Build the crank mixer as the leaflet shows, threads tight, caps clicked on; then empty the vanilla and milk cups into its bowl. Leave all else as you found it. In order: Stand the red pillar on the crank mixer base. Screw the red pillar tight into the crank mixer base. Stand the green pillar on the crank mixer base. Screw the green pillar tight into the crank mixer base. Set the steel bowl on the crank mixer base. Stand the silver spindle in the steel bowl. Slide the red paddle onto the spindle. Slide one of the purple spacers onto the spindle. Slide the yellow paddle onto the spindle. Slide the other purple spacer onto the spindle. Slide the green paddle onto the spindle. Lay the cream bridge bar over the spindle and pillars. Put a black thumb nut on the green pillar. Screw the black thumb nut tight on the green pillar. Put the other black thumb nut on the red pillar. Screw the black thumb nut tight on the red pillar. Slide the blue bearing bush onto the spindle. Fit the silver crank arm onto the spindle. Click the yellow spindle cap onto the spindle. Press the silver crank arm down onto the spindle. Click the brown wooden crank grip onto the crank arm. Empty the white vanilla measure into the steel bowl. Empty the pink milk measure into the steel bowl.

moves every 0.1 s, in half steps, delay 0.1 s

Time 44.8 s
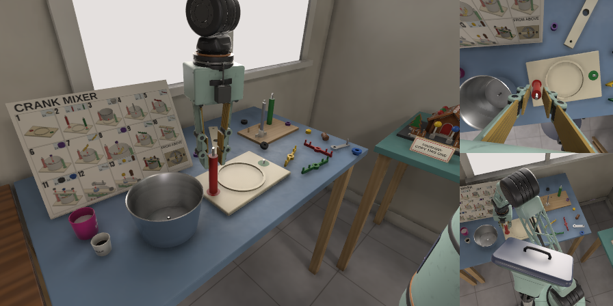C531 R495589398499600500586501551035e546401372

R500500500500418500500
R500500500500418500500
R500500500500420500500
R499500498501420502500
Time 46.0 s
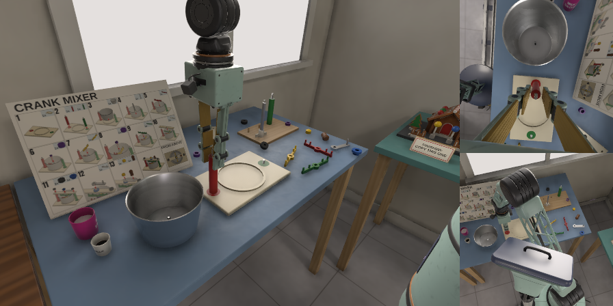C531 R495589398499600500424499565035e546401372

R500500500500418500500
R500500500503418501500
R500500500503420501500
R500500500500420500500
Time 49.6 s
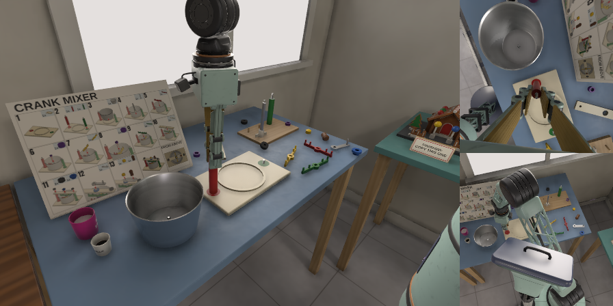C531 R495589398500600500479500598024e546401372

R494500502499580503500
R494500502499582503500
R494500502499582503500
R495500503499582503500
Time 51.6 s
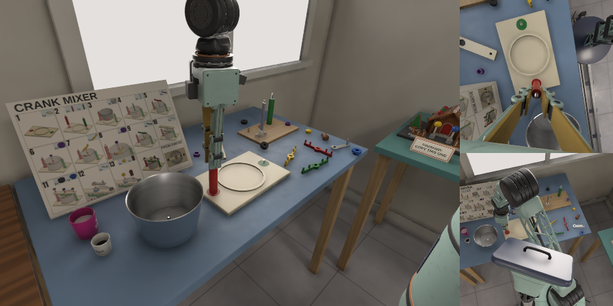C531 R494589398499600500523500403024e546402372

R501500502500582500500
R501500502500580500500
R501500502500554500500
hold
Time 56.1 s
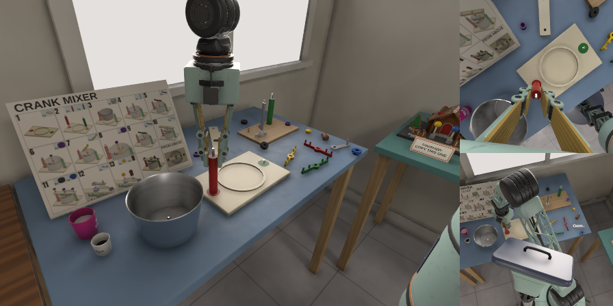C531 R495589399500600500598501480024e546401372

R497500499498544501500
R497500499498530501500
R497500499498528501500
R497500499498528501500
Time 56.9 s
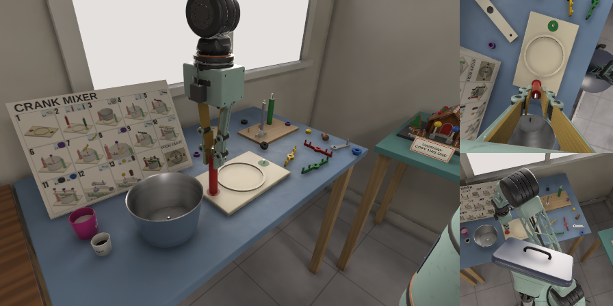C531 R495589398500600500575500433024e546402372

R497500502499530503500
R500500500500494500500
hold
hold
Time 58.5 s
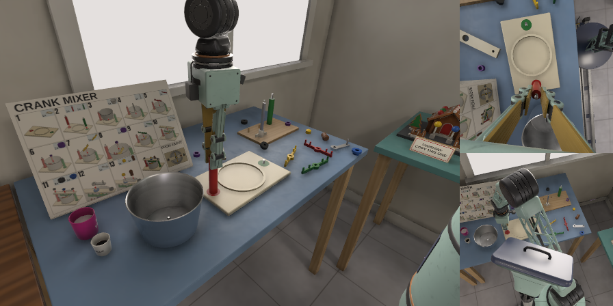C531 R495589398500600500544500410024e546402372

hold
hold
hold
hold
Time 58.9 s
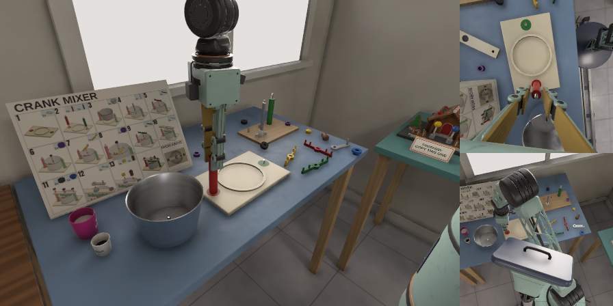C531 R495589398500600500544500410035e546402372

hold
R500476500
R500450500
R500430500
R500428504
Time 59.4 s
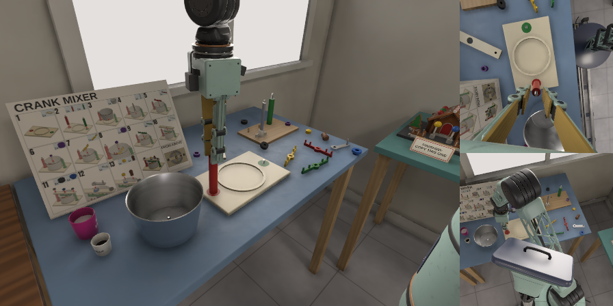C531 R495582398500600501544500410035e549399370

R507438519499496498500
R517450537499492498522
R528464565500478500500
R538468585500464500500
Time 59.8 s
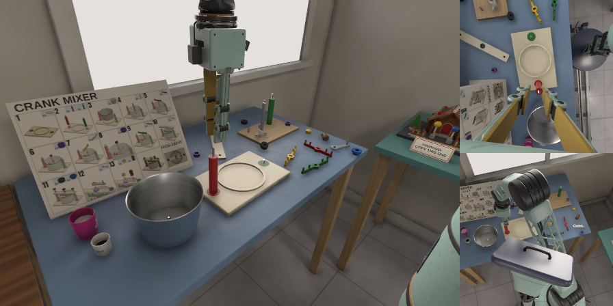C531 R498569406500600500551500414045e561391369

R543474596499456498500
R541480597499452498500
R543486596502450499500
R543488596504450500500
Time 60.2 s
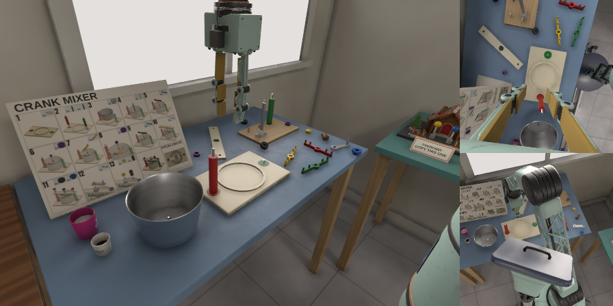C531 R507564427499600498577500437057e568391379

R542490594503450498500
R543492596503450498500
R542494599503450498500
R543496596503450498500
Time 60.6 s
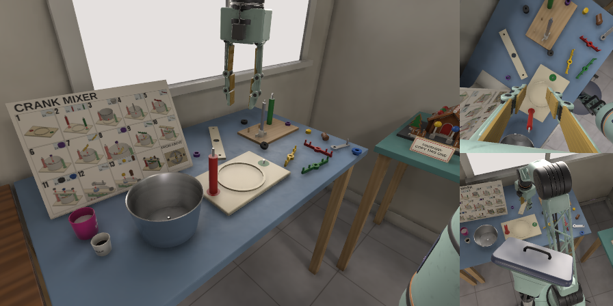C531 R517562447499600498595500470057e574392390

R543498596503450498500
R544498598504450500500
R544500598504452500500
R543502596503452498500
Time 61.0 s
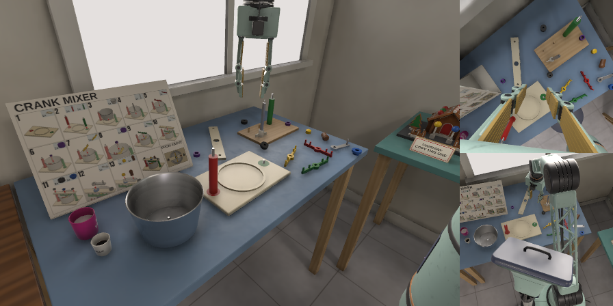C531 R526561467499600498600501506057e579396401

R541504597503450498500
R541504597504450500500
R543506596504450500500
R543506596504450500500
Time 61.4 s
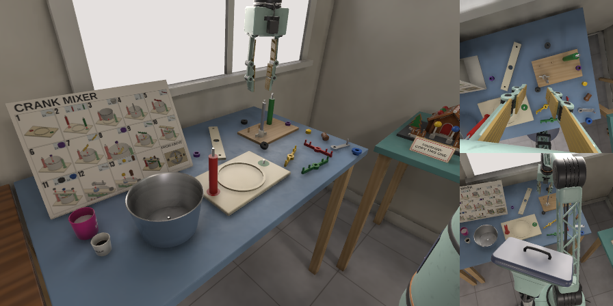C531 R534562486500600498592501538057e582400410

R541510597504450500500
R541510597504450500500
R543514596503450498500
R542518594503454498500
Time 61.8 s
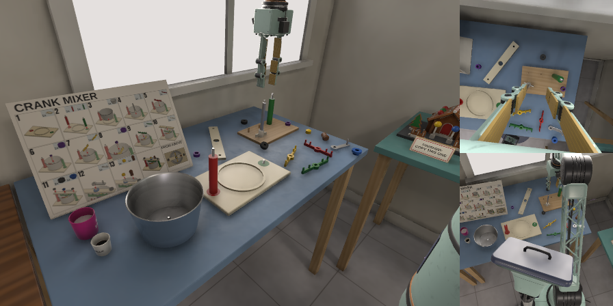C531 R544564509500600498568501573057e587410425

R535524584504466500500
R531528570504478500500
R521530548504488500500
R509530525
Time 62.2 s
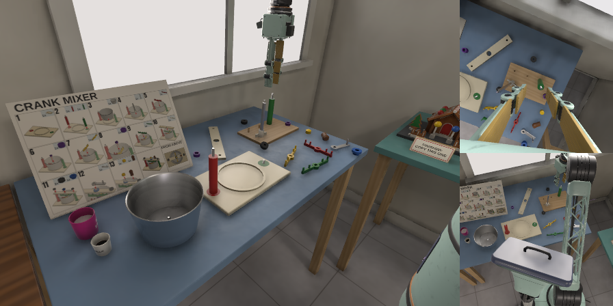C531 R551568523500600498554502584057e589416434

R501520509
R499512503504500500500
hold
R499502498
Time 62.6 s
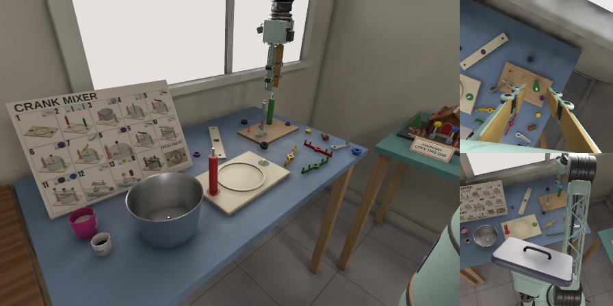C531 R552572525500600499553500585057e589420437

hold
hold
hold
R503518498
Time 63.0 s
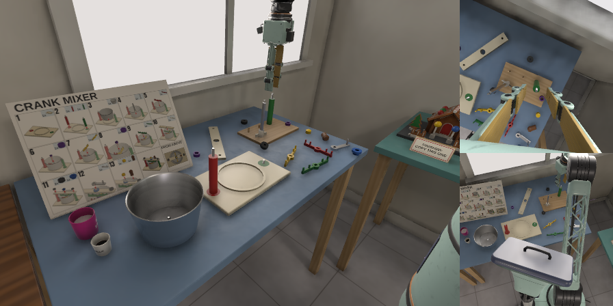C531 R551572525500600500553500585057e589419436

R508540497
R508560497500502500500
R503564498
R502556499
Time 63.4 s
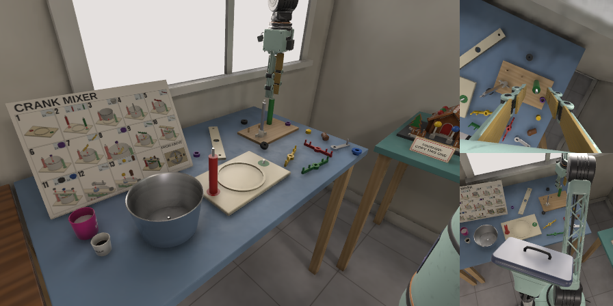C531 R553583524500600500553500585057e588424440

R500544500
R500526500
R500516500
hold
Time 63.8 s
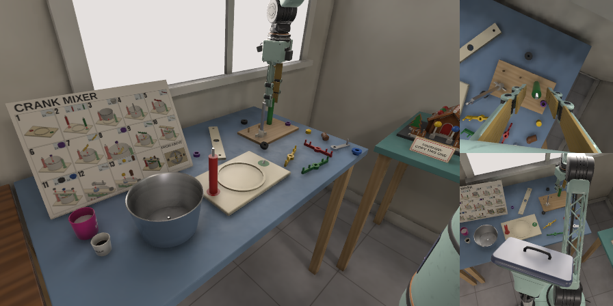C531 R553590524500600500553500585057e587428443

hold
hold
R500500500500500500460
R500500500500500500460
R500502500500500500460
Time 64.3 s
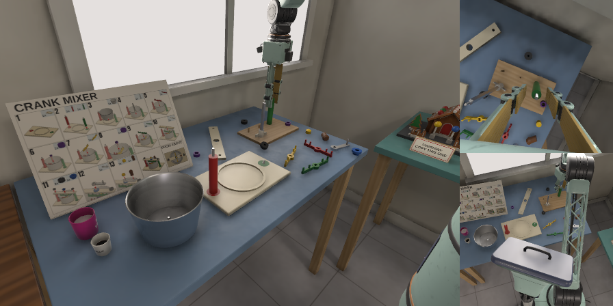C531 R553590524500600500553500585057e587427443

R500502500500500500460
R500500500500500500469
hold
hold
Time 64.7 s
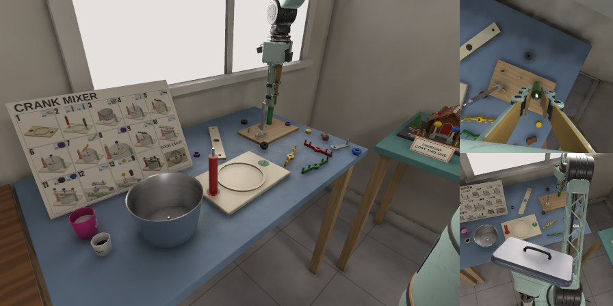C531 R553590524500600500553500585024e587427443

hold
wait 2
R500474500
R500446500
R499410498
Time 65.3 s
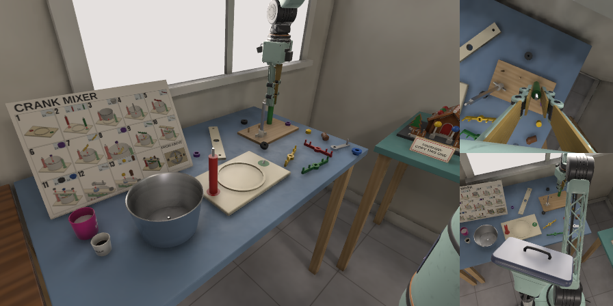C531 R553587524500600500553500585024e588425441

R499394498
R500390488497490499500
R497402476497476499500
R490422454497452499500
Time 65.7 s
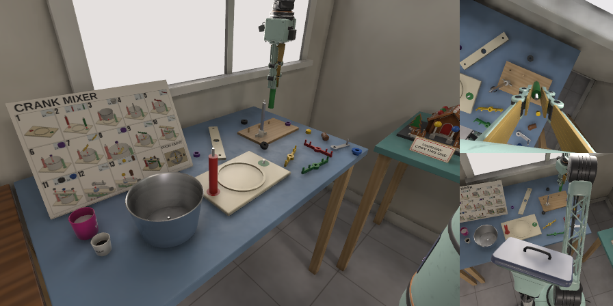C531 R553565523500600501549500587024e591413431

R486436430499432498500
R484450415499422498500
R482460409497420499500
R482472405496418498500
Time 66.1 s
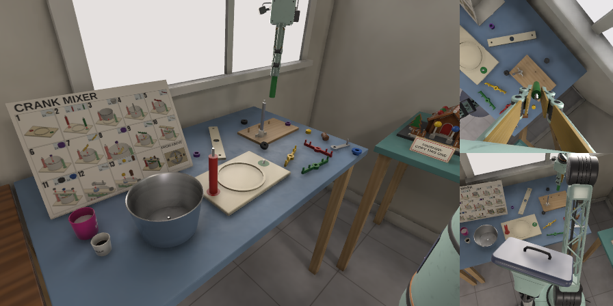C531 R549553508500600502501498600024e592401416

R482480402494418499500
R482486402496418500500
R483492404496420500500
R482498402497420499500
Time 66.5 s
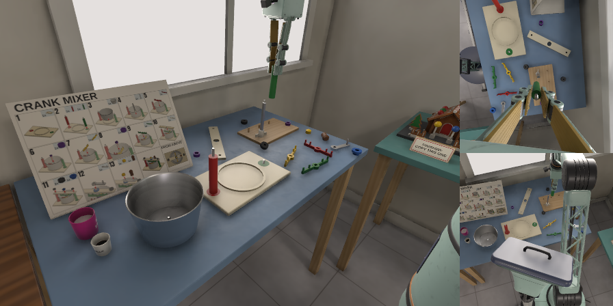C531 R546549487500600502443499582024e592392402

R481504400496418498500
R481508400496418498500
R482514405494420499500
R483522404496420500500
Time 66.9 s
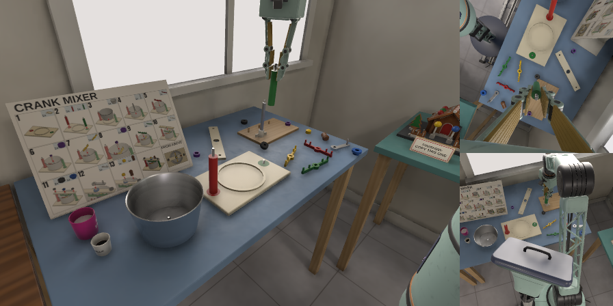C531 R542550466501600502406500535024e591386390

R483530406496420500500
R483540411496420500500
R485550417496422500500
R488568434496436500500
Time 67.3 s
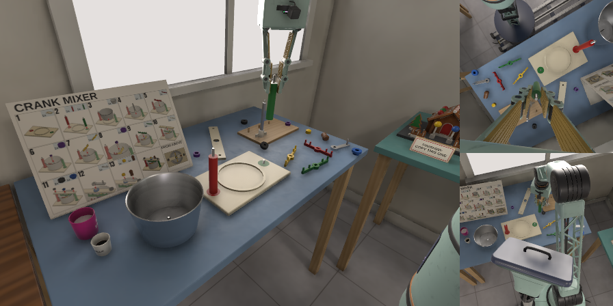C531 R539555449500600502401501483024e589384385

R491580453497454499500
R495590477497476499500
R499590491498492501500
R500572500499498503500
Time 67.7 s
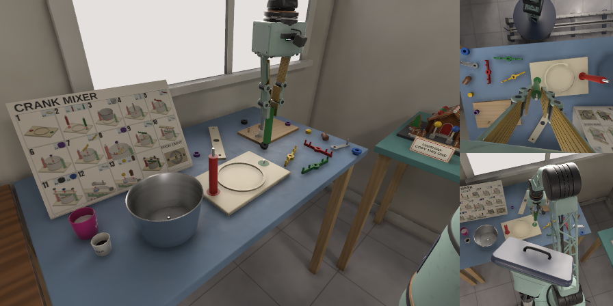C531 R537574438501600500414501449024e577392391

R500550500
R500526500
R500514500
hold
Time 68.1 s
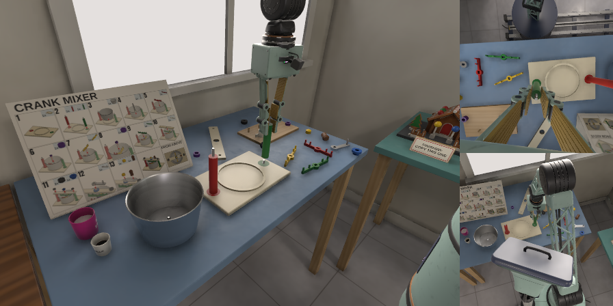C531 R537584438500600500414500449024e574396396

R500502500
hold
hold
hold
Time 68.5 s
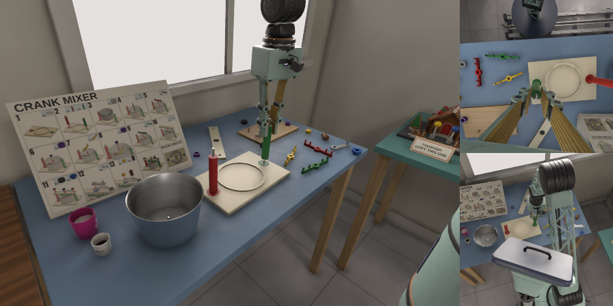C531 R537584438500600500414500449024e574396396

hold
R498504501
R497508502
R497510502
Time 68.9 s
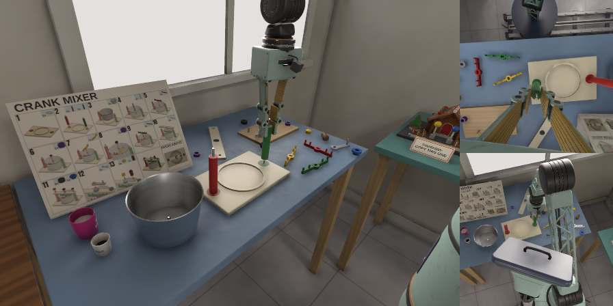C531 R536585438500600500414500449024e573396397

R498508501
R500508500
R500510500
R500510500
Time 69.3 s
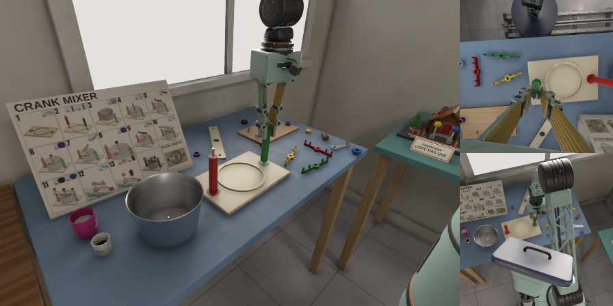C531 R536587438500600500414500449024e572397398

R500510500
R500510500
R500510500
R500500500
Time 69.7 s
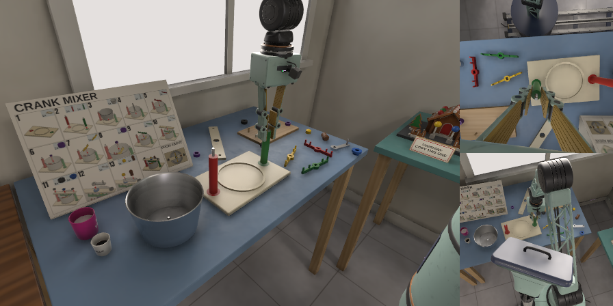C531 R536589438500600500414500449024e571399399

hold
hold
hold
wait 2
R500500500500534500500
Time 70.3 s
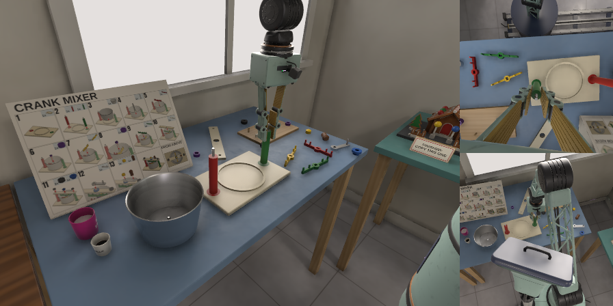C531 R536589438500600500414500449024e571399399

R500500500500568500500
R500500500500582500500
R500500500500582500500
R500500500500582500500
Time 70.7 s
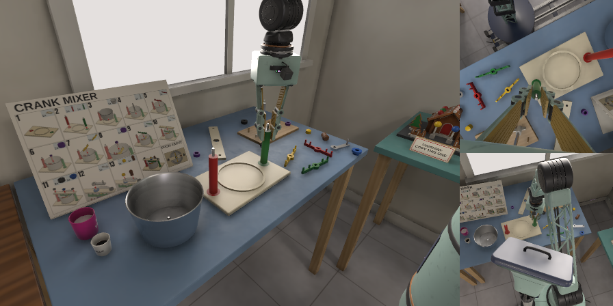C531 R536589438500600500400500501024e571399399

R500500500500580500500
R500500500500580500500
R500500500500582500500
R500500500500580500500
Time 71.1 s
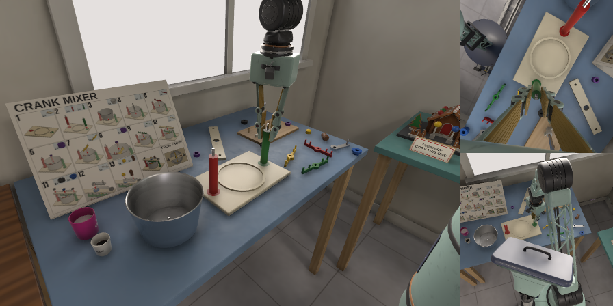C531 R536589438500600500418500558024e571399399

R500500500500580500500
R500500500500580500500
R500500500500580500500
R500500500500582500500
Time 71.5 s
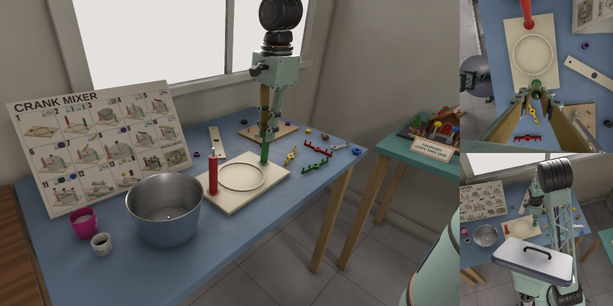C531 R536589438500600500465500594024e571399399

R500500500500582500500
R500500500500580500500
R500500500500580500500
R500500500500580500500
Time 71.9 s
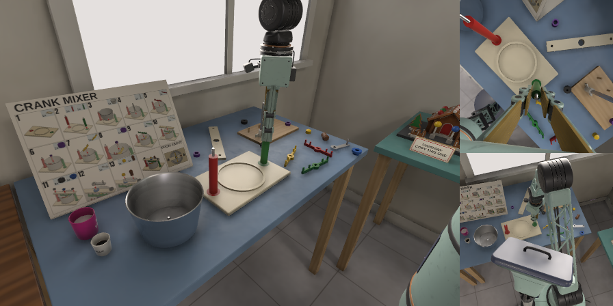C531 R536589438500600500525500597024e571399399

R500500500500580500500
R500500500500582500500
R500500500500582500500
R500500500500580500500
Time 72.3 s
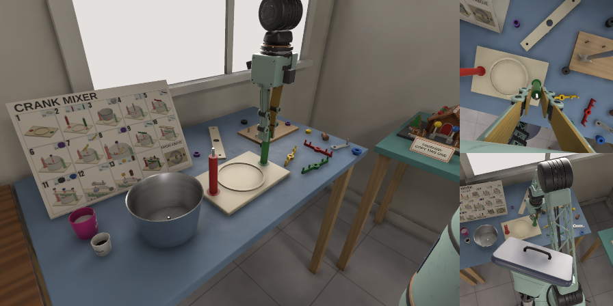C531 R536589438500600500571500571024e571399399

R500500500500580500500
R500500500500582500500
R500500500500580500500
R500500500500580500500
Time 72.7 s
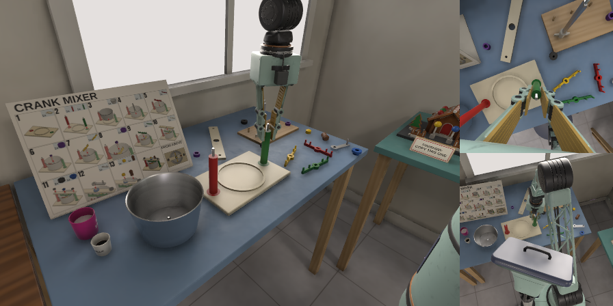C531 R536589438500600500599500510024e571399399

R500500500500580500500
R500500500500582500500
R500500500500582500500
R500500500500580500500
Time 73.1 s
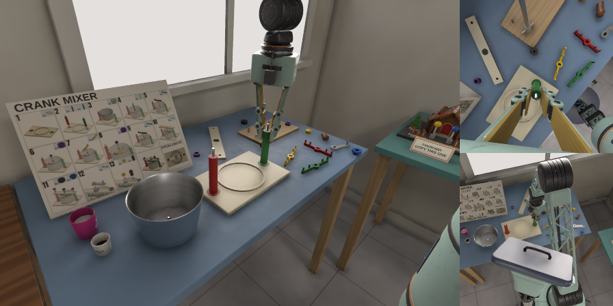C531 R536589438500600500587500451024e571399399

R500500500500580500500
R500500500500580500500
R500500500500580500500
R500500500500582500500
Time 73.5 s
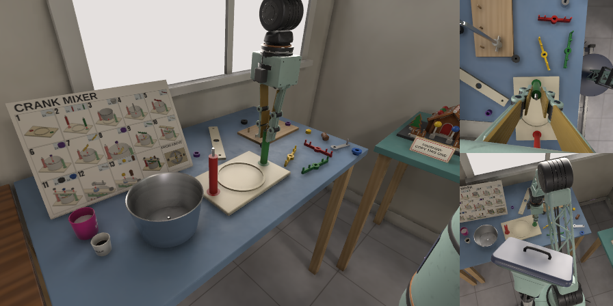C531 R536589438500600500545500410024e571399399

R500500500500582500500
R500500500500580500500
R500500500500580500500
R500500500500582500500
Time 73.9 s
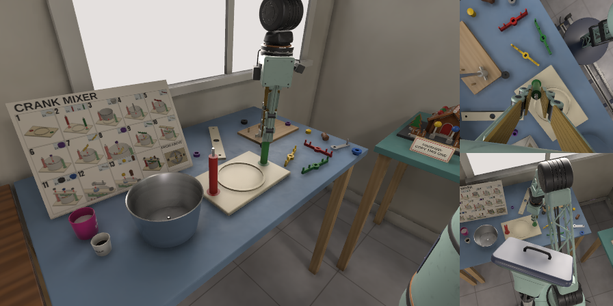C531 R536589438500600500486500401024e571399399

R500500500500582500500
R500500500500576500500
R500500500500546500500
R500500500500516500500
